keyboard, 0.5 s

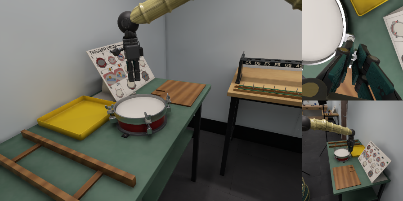R -94 269 805, 0 100 0, -27 0 96, 10. Base. Camera 417, -3 44 90, 100 6 0

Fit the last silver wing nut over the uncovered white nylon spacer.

> a8 f15 s8 x10
